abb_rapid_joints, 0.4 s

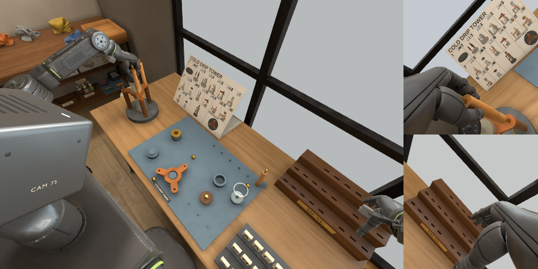R joints 131 80 -118 97 -93 66 -162, 519 -441 335, 0 0 -100, 100 0 0, 81, tips 13 -10 103, 18 89 104, 3 90 105, -11 90 102, -24 88 86. L joints 90 82 -76 81 95 -67 -12, 517 518 307, 0 1 -100, -98 17 0, 12, tips 14 -26 105, 20 -51 106, 5 -51 106, -9 -36 47, -18 -35 42. Torso joints 750. Base. Camera 141 -205 820, 48 39 -78, 66 -75 3
T_ROB_R: MoveAbsJ [130.9,79.9,-118.0,97.4,-92.6,66.0,-162.1], vmax, fine, tool0;
T_ROB_R: g_MoveTo 80.6;
T_ROB_R: Set_thumb [12.6,-10.4,103.3];
T_ROB_R: Set_index [17.7,89.0,104.3];
T_ROB_R: Set_middle [3.3,89.6,105.3];
T_ROB_R: Set_ring [-10.5,89.9,102.2];
T_ROB_R: Set_little [-23.7,87.8,85.8];
T_ROB_L: MoveAbsJ [90.3,82.4,-76.4,81.3,94.8,-67.5,-11.9], vmax, fine, tool0;
T_ROB_L: g_MoveTo 12.5;
T_ROB_L: Set_thumb [14.0,-26.1,104.8];
T_ROB_L: Set_index [20.4,-51.3,106.0];
T_ROB_L: Set_middle [5.2,-51.0,105.5];
T_ROB_L: Set_ring [-8.9,-36.2,46.8];
T_ROB_L: Set_little [-18.4,-34.8,42.3];
Set_torso [749.8];
Set_base [0.0,0.0,0.0];

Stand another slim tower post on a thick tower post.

T_ROB_L: MoveAbsJ [89.3,83.2,-76.8,82.7,95.0,-66.1,-11.5], vmax, fine, tool0;
T_ROB_L: g_MoveTo 0.0;
T_ROB_L: Set_thumb [15.8,-42.1,99.7];
T_ROB_L: Set_index [18.4,-43.2,103.0];
T_ROB_L: Set_middle [5.0,-43.9,102.6];
T_ROB_L: Set_ring [-8.6,-36.0,47.0];
T_ROB_L: Set_little [-18.1,-34.7,42.2];
Set_base [-0.1,-0.2,0.0];
